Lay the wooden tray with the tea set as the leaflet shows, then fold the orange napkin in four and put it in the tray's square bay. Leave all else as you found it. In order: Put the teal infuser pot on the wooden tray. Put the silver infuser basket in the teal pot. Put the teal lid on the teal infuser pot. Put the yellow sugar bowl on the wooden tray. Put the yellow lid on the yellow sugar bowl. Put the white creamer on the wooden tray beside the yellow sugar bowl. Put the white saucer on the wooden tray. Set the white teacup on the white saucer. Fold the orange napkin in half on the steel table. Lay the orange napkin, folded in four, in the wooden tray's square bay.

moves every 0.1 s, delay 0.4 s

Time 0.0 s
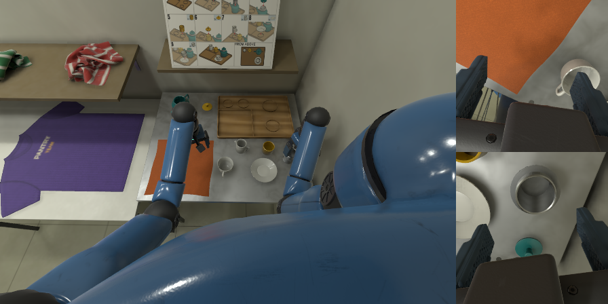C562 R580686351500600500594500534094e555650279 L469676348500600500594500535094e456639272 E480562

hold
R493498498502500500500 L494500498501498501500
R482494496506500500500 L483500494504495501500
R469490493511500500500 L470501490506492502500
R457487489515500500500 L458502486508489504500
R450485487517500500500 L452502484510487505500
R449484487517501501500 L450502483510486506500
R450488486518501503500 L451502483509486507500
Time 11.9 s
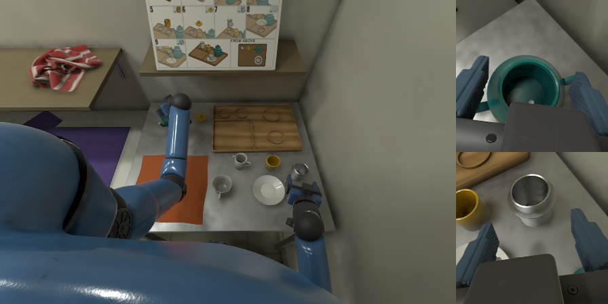C558 R573663323526554580595500468082e560648198 L430661417450565557575500566091e458641306 E519557

hold
hold
hold
L500499500
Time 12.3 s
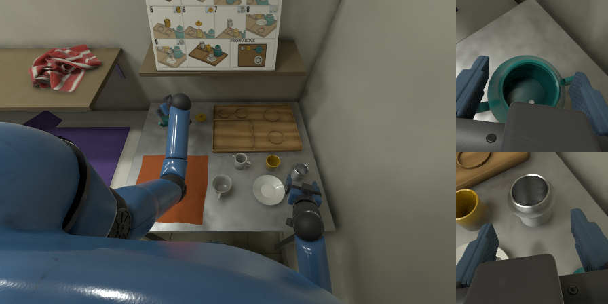C558 R573663323526554580595500468082e560648198 L430661417450565557575500566086e458641306 E519557

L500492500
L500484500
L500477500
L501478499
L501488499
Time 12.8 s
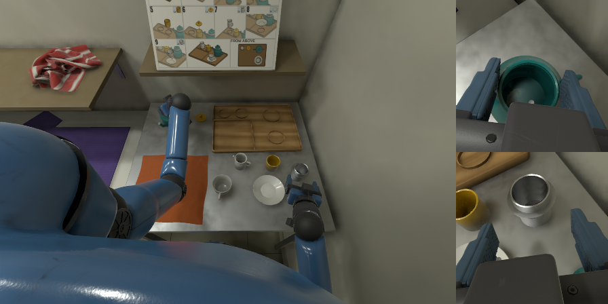C558 R573663323526554580595500468082e560648198 L430660417450565557575500566068e458641306 E519557

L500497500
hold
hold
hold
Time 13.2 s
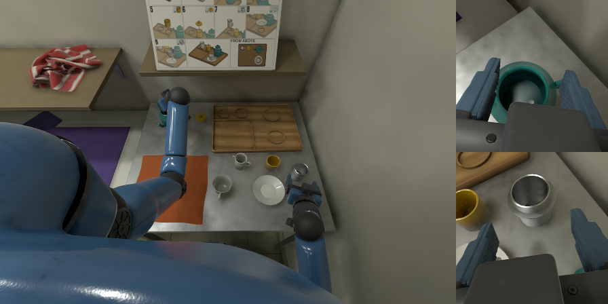C558 R573663323526554580595500468082e560648198 L430653417450565557575500566068e458640308 E519557

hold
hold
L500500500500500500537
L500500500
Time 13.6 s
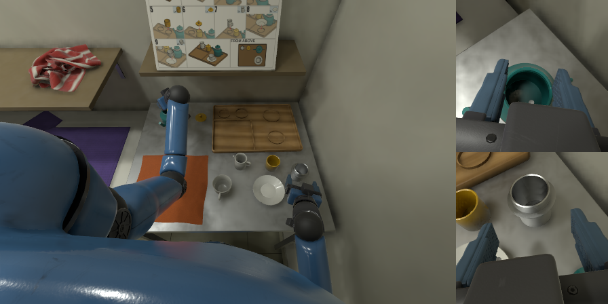C558 R573663323526554580595500468082e560648198 L431652417450565557575500566051e458640308 E519557

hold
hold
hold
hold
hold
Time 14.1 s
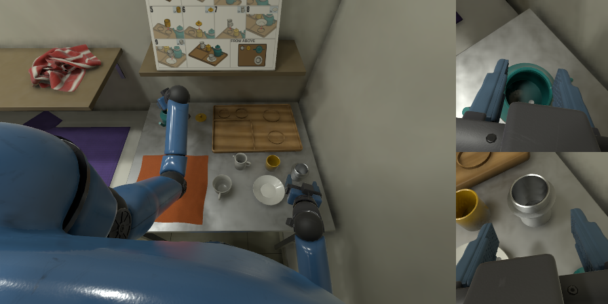C558 R573663323526554580595500468082e560648198 L430652417450565557575500566051e458640308 E519557

hold
L500505500
L501514500
L502519500
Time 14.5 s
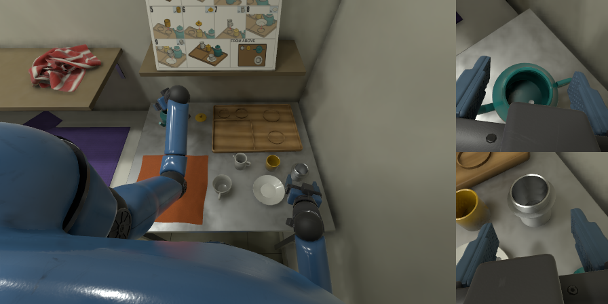C558 R573663323526554580595500468082e560648198 L431652417450565557575500566088e458640308 E519557

L502518499
L501513499
hold
L500501500
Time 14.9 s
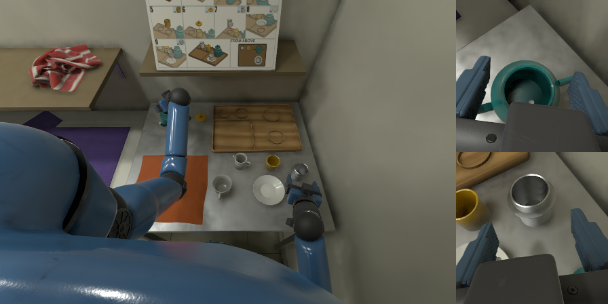C558 R573663323526554580595500468082e560648198 L431656417450565557575500566088e458641307 E519557

L500500500500500500462
hold
hold
hold
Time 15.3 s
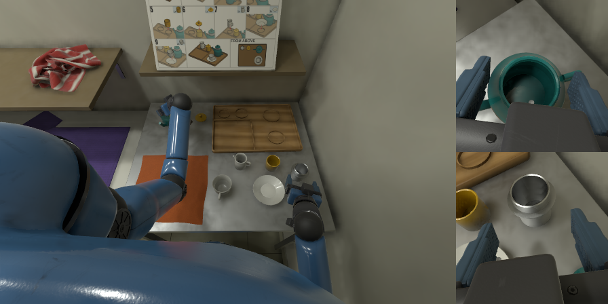C558 R573663323526554580595500468082e560648198 L431661417450565557575500566088e458641306 E519557

hold
hold
hold
hold
L500498499
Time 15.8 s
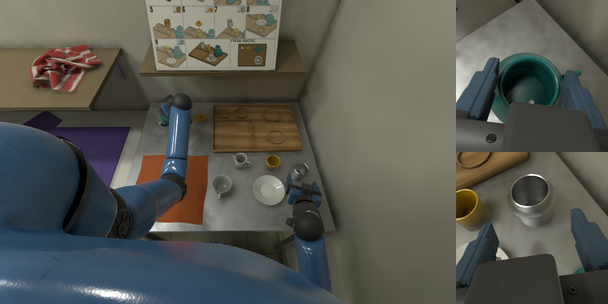C558 R573663323526554580595500468082e560648198 L431660417450565557575500566068e458641306 E519557

L500495499
L500489500
L500483501
L500480500
L500480499
L500487499
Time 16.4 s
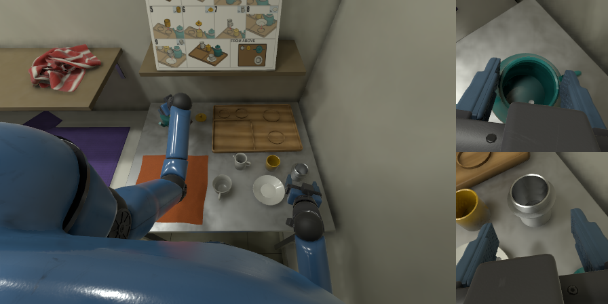C558 R573663323526554580595500468082e560648198 L431660416450566556575500566068e458641306 E519557

hold
L500498500
hold
hold
